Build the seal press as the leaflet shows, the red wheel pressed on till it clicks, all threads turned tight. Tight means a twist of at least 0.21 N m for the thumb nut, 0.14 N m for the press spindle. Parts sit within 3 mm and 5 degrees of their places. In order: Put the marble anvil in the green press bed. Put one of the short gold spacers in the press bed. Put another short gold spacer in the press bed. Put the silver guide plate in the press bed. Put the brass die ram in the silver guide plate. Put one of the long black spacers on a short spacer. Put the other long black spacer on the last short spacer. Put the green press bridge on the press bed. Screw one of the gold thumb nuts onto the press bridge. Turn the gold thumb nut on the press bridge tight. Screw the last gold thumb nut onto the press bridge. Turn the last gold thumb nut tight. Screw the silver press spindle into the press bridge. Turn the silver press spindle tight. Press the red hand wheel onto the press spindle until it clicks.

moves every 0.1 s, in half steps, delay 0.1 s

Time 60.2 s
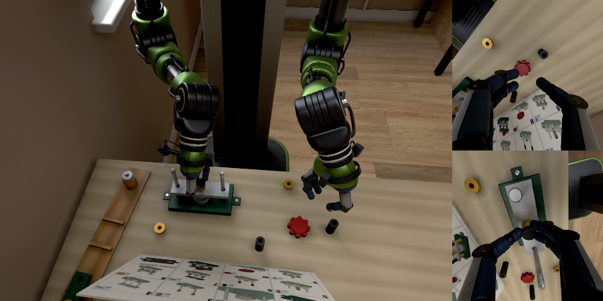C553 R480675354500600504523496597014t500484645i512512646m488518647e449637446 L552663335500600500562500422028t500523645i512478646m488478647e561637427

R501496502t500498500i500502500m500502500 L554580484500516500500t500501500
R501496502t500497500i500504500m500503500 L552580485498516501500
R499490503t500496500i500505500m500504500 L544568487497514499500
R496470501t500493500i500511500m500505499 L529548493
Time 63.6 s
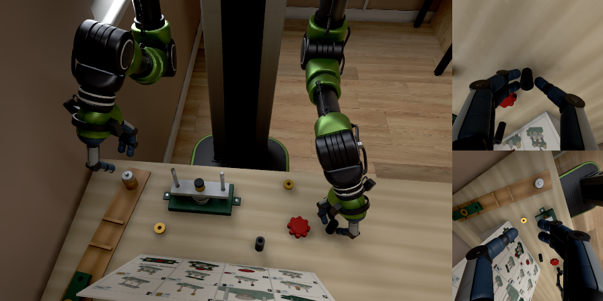C553 R441637346500600500546500589032t500476645i512524646m488524646e451636428 L563689332500600500553500415020t500519646i512481647m488482647e561637433

Lt500497500i500505500m500503500
Lt500500499i500505500m500501499
Lt500500499i500502500
L498496501t500493498i500503499m500506498
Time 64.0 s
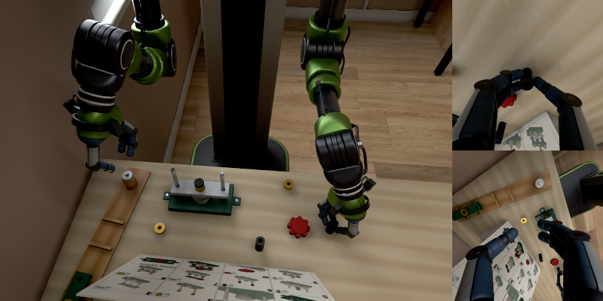C553 R441637346500600500546500589032t500476645i512524646m488524646e451636428 L563689332500600500553500415014t500517646i512486647m488484647e561637433

L489476504500502500500t500488496i500505497m500509497
L474454510500504500500t500488496
L446436521500506500500i500506497m500509497
L417432529501510502500t500491497
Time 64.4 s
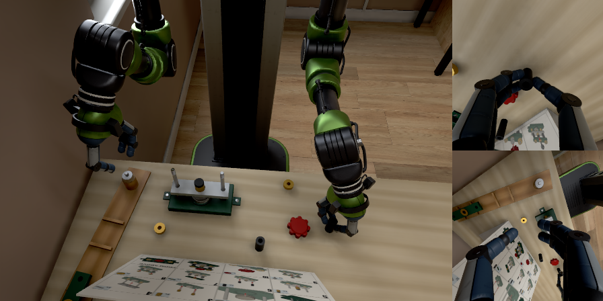C553 R442637346500600500546500589032t500476645i512524646m488524646e451636428 L562685332500600500552500415011t500515645i512486646m488485647e562637433

L396432537503512501500i500507498
L389434540503512501500t500490496i500508497m500510496
L386436539503512501500t500488495i500509497m500511496
L386436539503512501500i500510496m500512496
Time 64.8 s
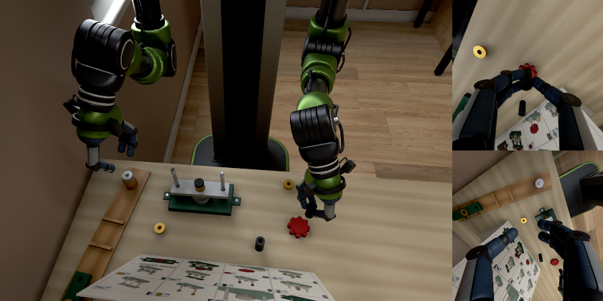C553 R441637346500600500546500589032t500476645i512524646m488524646e451636428 L546674337500600500547500412011t500514645i512486646m488485647e562637433

L386436539503514501500
L386436539503512503500
L387436541503512503500
L387436541503512503500
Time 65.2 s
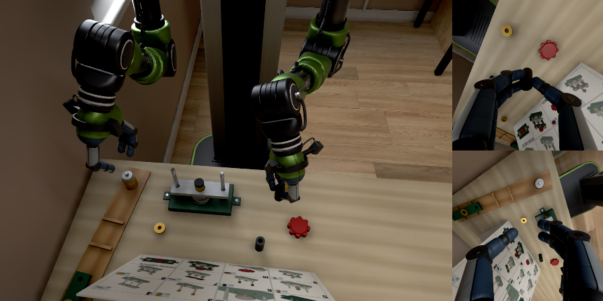C553 R441637346500600500546500589032t500476645i512524646m488524646e451636428 L526663343500600501540501408011t500514645i512487646m488486647e561637429

L386436539503514501500
L388438538503514501500
L398454535503512501500
L413474531503510503500
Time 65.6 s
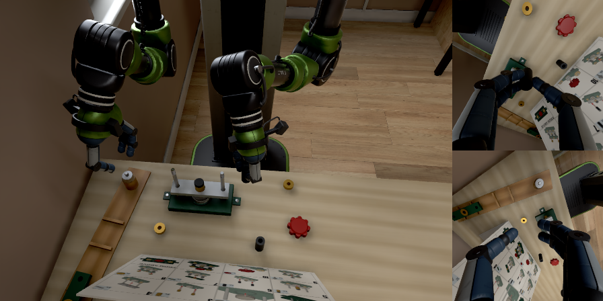C553 R441637346500600500546500589032t500476645i512524646m488524646e451636428 L507652349499600502533502405011t500514645i512487646m488486647e553636421

L444498521
L475512512
L495514504
hold
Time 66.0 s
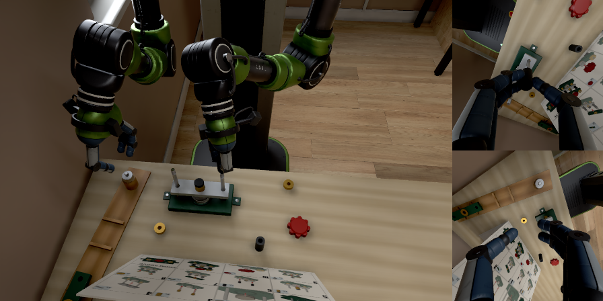C553 R441637346500600500546500589032t500476645i512524646m488524646e451636428 L495650353499600504528504404011t500514645i512487646m488486647e548635418

L503502501
hold
hold
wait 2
L503498503
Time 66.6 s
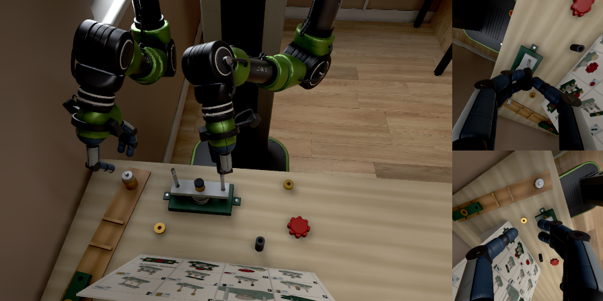C553 R441637346500600500546500589032t500476645i512524646m488524646e451636428 L495651353498600504528504404011t500514645i512487646m488486647e548635418

hold
hold
L503500501
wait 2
L503500501499500503500
L504502500500500506500
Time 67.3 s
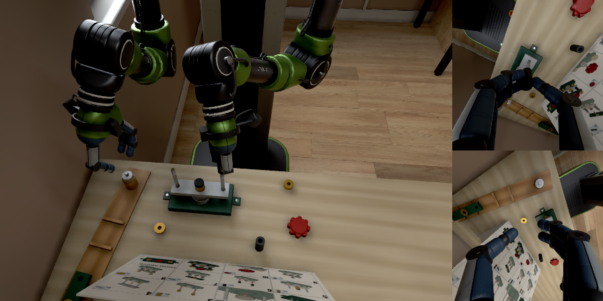C553 R441637346500600500546500589032t500476645i512524646m488524646e451636428 L495651353498600504528504404011t500514645i512487646m488486647e549635418

L504504500
L503506501500500504500
L501508502
L501510502
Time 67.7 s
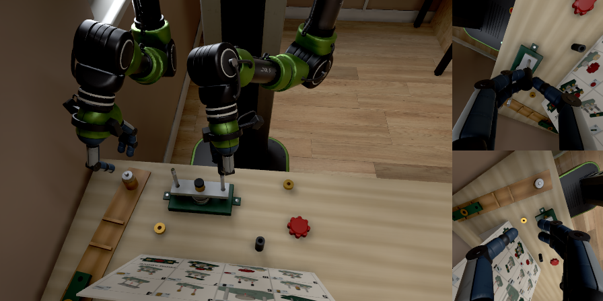C553 R441637346500600500546500589032t500476645i512524646m488524646e451636428 L496652353495600504528505404011t500514645i512487646m488486647e550636419

L501510502
L501510502
hold
hold
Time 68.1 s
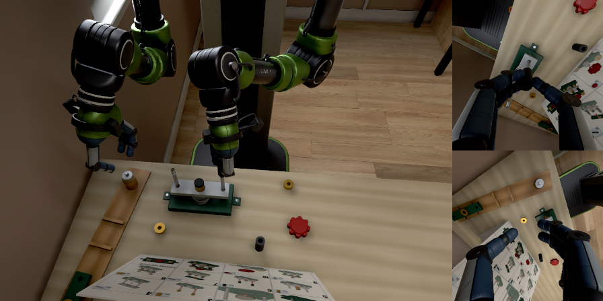C553 R441637346500600500546500589032t500476645i512524646m488524646e451636428 L495654353495600504528505404011t500514645i512487646m488486647e551636420

hold
hold
L503524501
L503550501
L503578501
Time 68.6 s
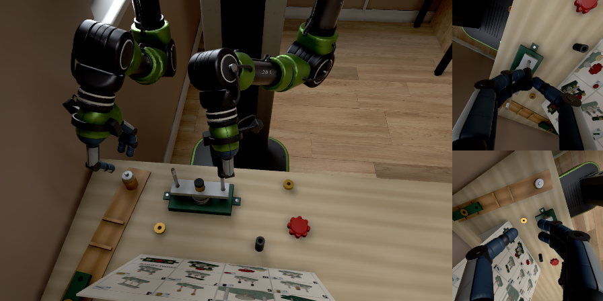C553 R441637346500600500546500589032t500476645i512524646m488524646e451636428 L495656353495600504528505404011t500514645i512487646m488486647e551636420

L501586502
L501576502
L503556503
L503532503
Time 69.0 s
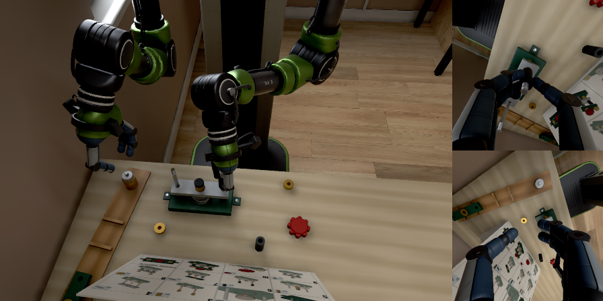C553 R441637346500600500546500589032t500476645i512524646m488524646e451636428 L495670353495600504528505404011t500514645i512487646m488486647e555637423

hold
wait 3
L503498501t500495498i500505498m500506498
L503496501t500499500i500501500m500501500
L503494501t500501500i500498500m500499500
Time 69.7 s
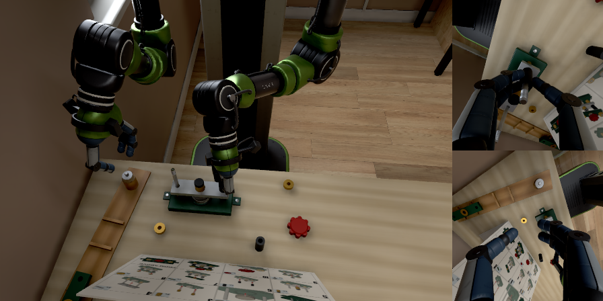C553 R441637346500600500546500589032t500476645i512524646m488524646e451636428 L495673353495600504528505404011t500515645i512487646m488485647e556637424

L503488503t500503500i500497500m500497500
L506468504t500504500i500496500m500497500
R506500500 L515450511t500507500i500494500m500494499
R525512493 L547456529499500498500
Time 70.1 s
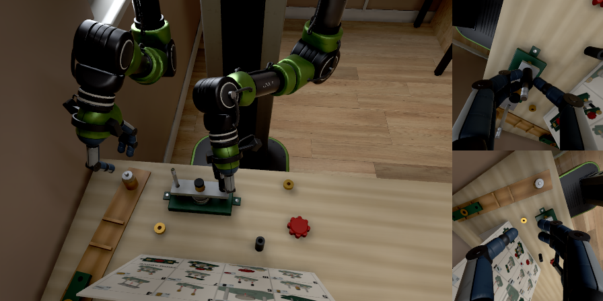C553 R441637346500600500546500589032t500476645i512524646m488524646e451636428 L496670353495600504528505404018t500518645i512483646m488482647e555637424

R551526483 L582478548i500496500
R584542473 L610502559m500499500
R607552466 L621514559499500498500
R620560461 L626522551497500497500
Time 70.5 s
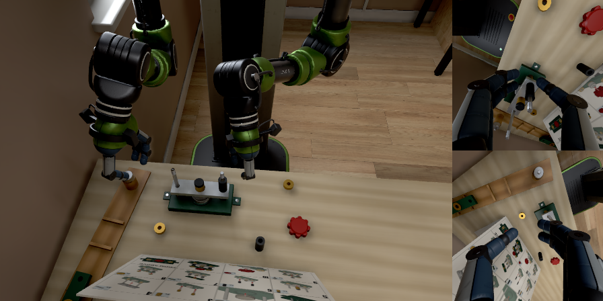C553 R451642343500600501546500589032t500476645i512524646m488524646e452636428 L509666361496600503528504404027t500523645i512479646m488478647e563637432

R623562458 L628526539
R620564456 L629528524496500495500
R620562456 L629530507
R619564459 L625532485498502494500
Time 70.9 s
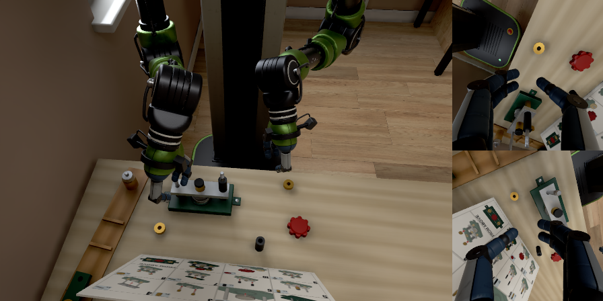C553 R472653336499600501546500589032t500476645i512524646m488524646e456636425 L531671367497600502528502404027t500523645i512478646m488478647e577633449

R619562459497502499500 L616532469
R619562459 L594526460496500495500
R619562459 L567520464
R619562459 L538512475
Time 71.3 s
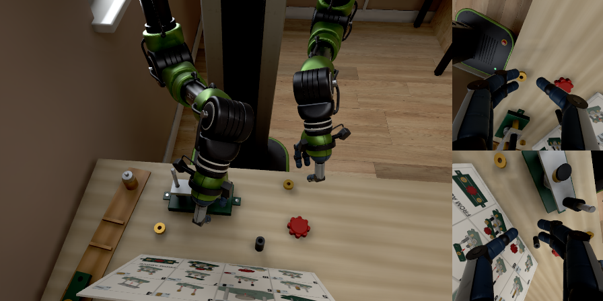C553 R492664329499600500547500588032t500476645i512524646m488524646e462634418 L551676362499600501528501404027t500523645i512478646m488478647e572631461

R617562460 L517504489
R602564465
R584564472 L501498502
R552554485
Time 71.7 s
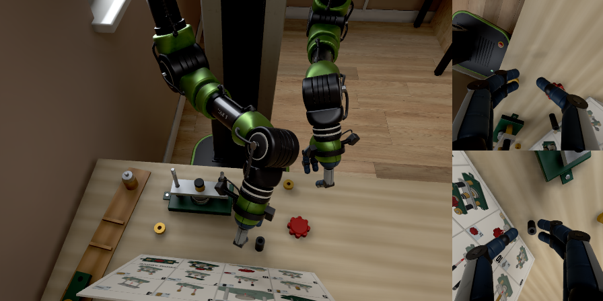C553 R512675322499600500547500588032t500476645i512524646m488524646e472629409 L554677360500600500528500404027t500523645i512478646m488478647e568631460

R523540493
R504522500
hold
hold
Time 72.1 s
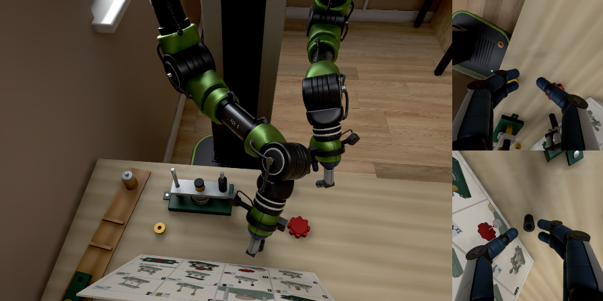C553 R517682320499600500547500588032t500476645i512524646m488524646e476627406 L554677360500600500528500404027t500523645i512478646m488478647e569631461

hold
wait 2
L496498501
hold
hold
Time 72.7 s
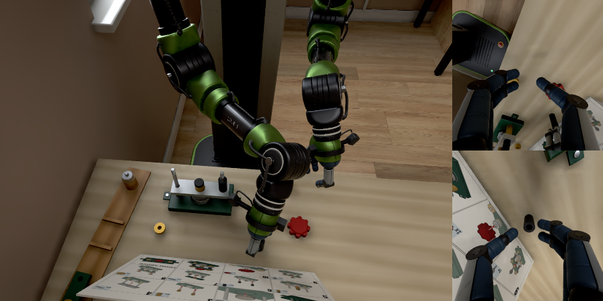C553 R517682320500600500547500588032t500476645i512524646m488524646e475627406 L554677360500600500528500404027t500523645i512478646m488478647e569631461

hold
R501512502
R501524502
R499532503
R498528501
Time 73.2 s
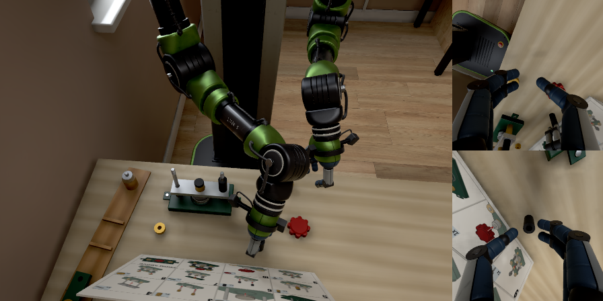C553 R517684320500600500547500588032t500476645i512524646m488524646e476627406 L554677360500600500528500404027t500523645i512478646m488478647e569631460

hold
hold
R499500503500500500500
hold
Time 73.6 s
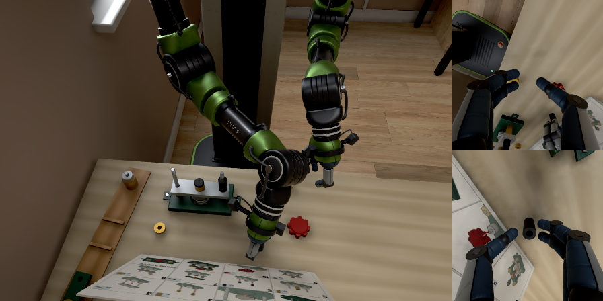C553 R517688320499600500547500588032t500476645i512524646m488524646e476627406 L554677360500600500528500404027t500523645i512478646m488478647e569631460

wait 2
Rt500503500i500497500m500497500
R499500503i500496500m500496500
Rt500504500m500496500
Rt500504500i500496500m500496500
Ri500496500m500496500
Rt500504500m500496500
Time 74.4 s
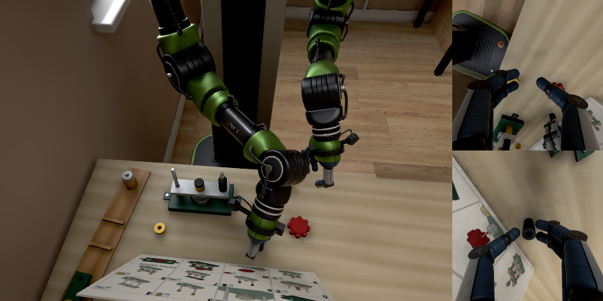C553 R517688321499600500547500588024t500479645i512520646m488520646e476627406 L554677360500600500528500404027t500523645i512478646m488478647e569631460

Ri500496500m500496500
Rt500504500i500496500m500496500
Rm500496500
Rt500499500i500496500m500501500
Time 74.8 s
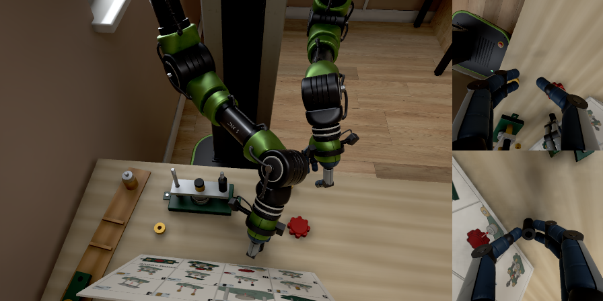C553 R517688321499600500547500588016t500483645i512516646m488516646e476627406 L554677360500600500528500404027t500523645i512478646m488478647e569631460

Ri500496500m500501500
Rt500501500i500501500m500498500
Rt500507498i500498499m500494499
Rt500509497i500497498m500493498
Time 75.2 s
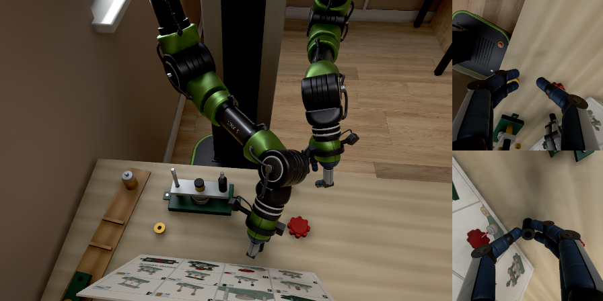C553 R517688321499600500547500588016t500482645i512513646m488516647e476627406 L554677360500600500528500404027t500523645i512478646m488478647e569631460

R499496503t500506498m500495498
R490478508t500506498i500495498m500494498
R479452517t500507497i500494498m500493497
R451434534502500499500
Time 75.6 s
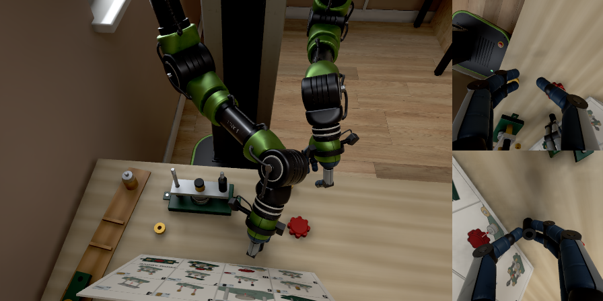C553 R517687321499600500547500588012t500485645i512514646m488515647e475627407 L554677360500600500528500404027t500523645i512478646m488478647e569631460

R427424551
R407424565t500508497i500494498m500493497
R401424572502500499500t500509497i500493498m500492497
R399426573504502499500t500510496i500492497m500491497
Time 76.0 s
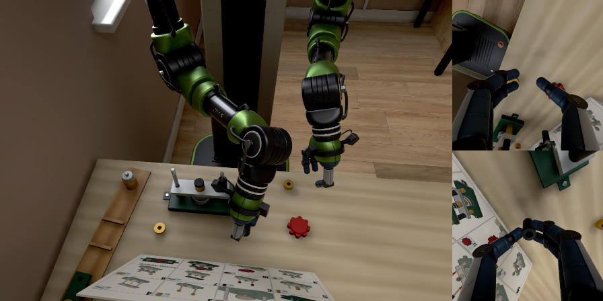C553 R506675328500600501547500588012t500485644i512513646m488514646e468632415 L554677360500600500528500404027t500523645i512478646m488478647e569631460

R399428573 L498500501
R398428571
R399428573504500500500i500492497
R399426573
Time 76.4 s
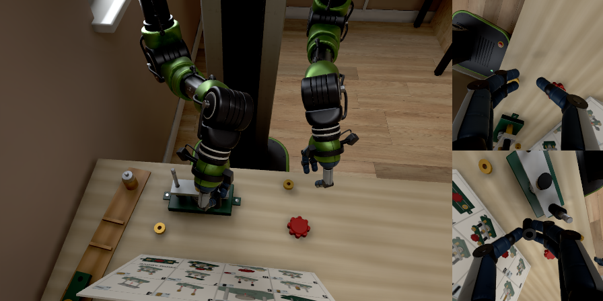C553 R489663339501600502548498588011t500486644i512513646m488514646e459636426 L554677360500600500528500404027t500523645i512478646m488478647e569631460

R401428572504500499500
R407444565
R418462559
R443488541503500501500
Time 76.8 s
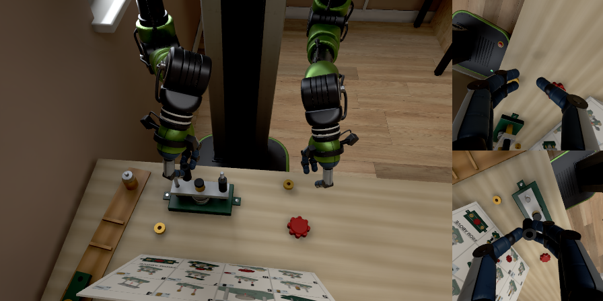C553 R472651351502600503548496588011t500486644i512513646m488514646e453637435 L554677360500600500528500404027t500523645i512478646m488478647e569631460

R471508524
R490514508
hold
hold
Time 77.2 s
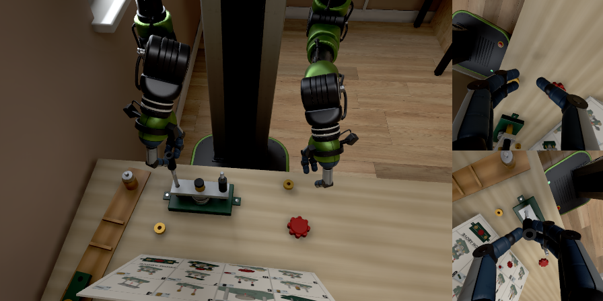C553 R465650356502600504548495588011t500486644i512513646m488514646e451637441 L554677360500600500528500404027t500523645i512478646m488478647e569631460

hold
hold
R500502500
R500504500499500498500
R498506501
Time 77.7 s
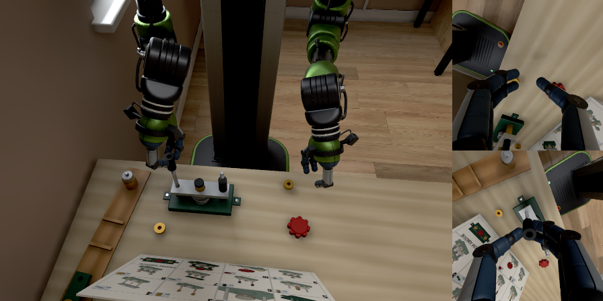C553 R464651356502600504548495588011t500486644i512513646m488514646e451637441 L554677360500600500528500404027t500523645i512478646m488478647e569631460

R499508503
R499510503
R501510502
R501510502
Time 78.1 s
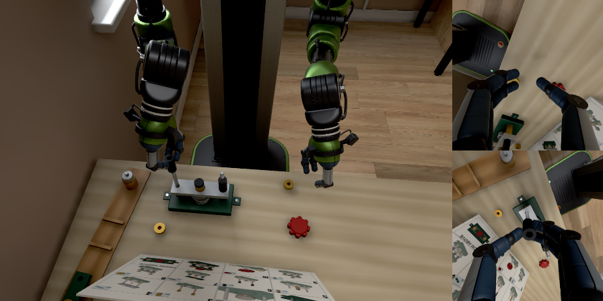C553 R464653356502600504548495588011t500486644i512513646m488514646e451637442 L554677360500600500528500404027t500523645i512478646m488478647e569631460

R501510502
hold
hold
hold
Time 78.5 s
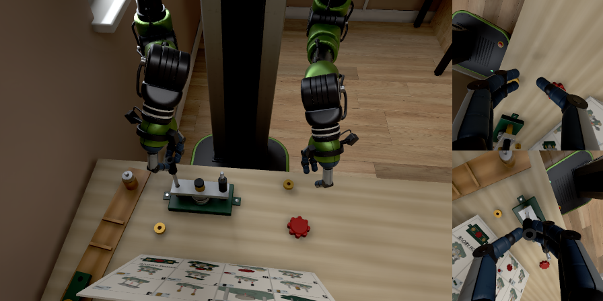C553 R464654356503600504548495588011t500486644i512513646m488514646e451637443 L554677360500600500528500404027t500523645i512478646m488478647e569631460

hold
R501524502
R501550502
R499578503
R499586503
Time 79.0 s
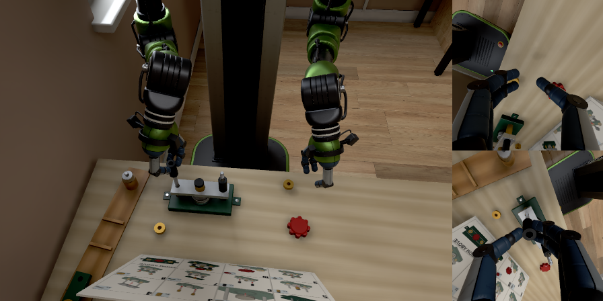C553 R464659356502600504548495588011t500486644i512513646m488514646e450637445 L554677360500600500528500404027t500523645i512478646m488478647e569631460

R499576503
R501554502
R501530502
hold
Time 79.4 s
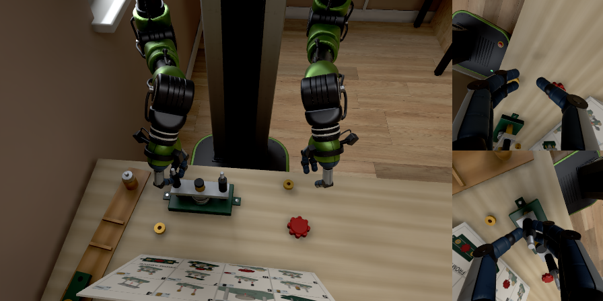C553 R464672356502600504548495588011t500486644i512513646m488514646e449636449 L554677360500600500528500404027t500523645i512478646m488478647e569631460

hold
hold
R499500503502500499500t500504498i500495498m500495498
Rt500501500i500499500m500499500
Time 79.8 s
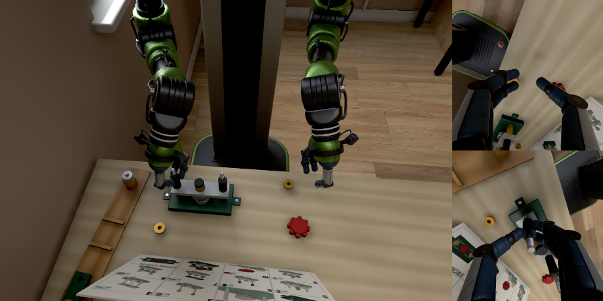C553 R464672356503600504548495588011t500486644i512513646m488514646e449636450 L554677360500600500528500404027t500523645i512478646m488478647e569631460

R499498503t500499500i500502500m500502500
R498492501t500498500i500503500m500503500
R498468501t500496500i500504500m500504500
R496440500499502498500t500491500i500509500m500509500
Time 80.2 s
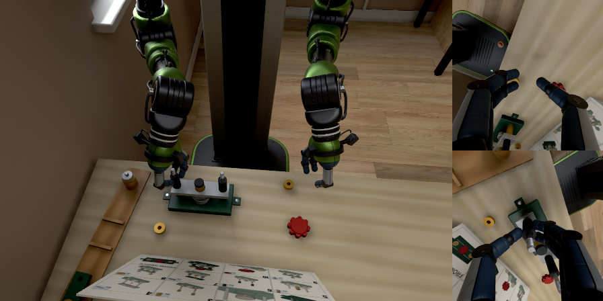C553 R464672356503600505548494588016t500483644i512515646m488517646e449636449 L554677360500600500528500404027t500523645i512478646m488478647e569631460

R484420497498514501500t500485501i500516501m500515500
R468420495496526501500t500487501
R454446492495538504500m500508500
R447476490493544503500
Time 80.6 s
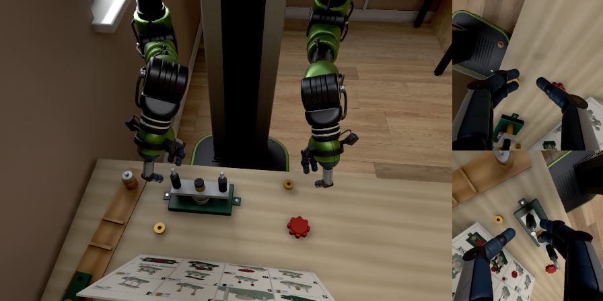C553 R461659355503600503556496583043t500470645i512529647m488530647e450637446 L554677360500600500528500404027t500523645i512478646m488478647e569631460

R444506489493546503500t500498500
R441522486493546503500
R441530480493546503500
R440532471491546504500
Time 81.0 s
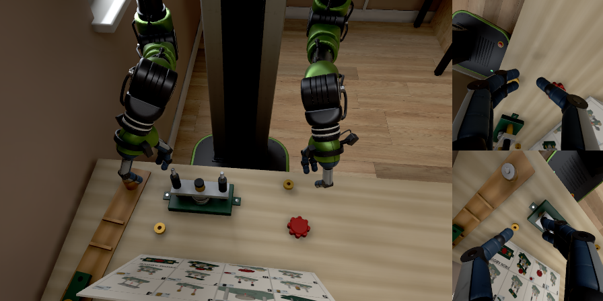C553 R451660353502600498576500565047t500467645i512531647m488531647e451637444 L554677360500600500528500404027t500523645i512478646m488478647e569631460

R439532459490546502500
R438534449490546502500
R435534437492546501500
R434534427491546499500
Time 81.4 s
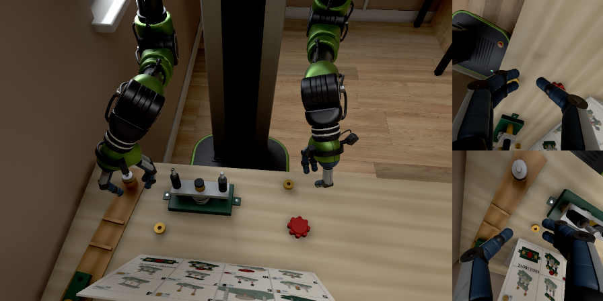C553 R441666345500600493591503542048t500467645i512531647m488531647e451637440 L554677360500600500528500404027t500523645i512478646m488478647e569631460

R432532412489546500500
R433532401489546498500
R432530393489546498500
R432530389490544497500
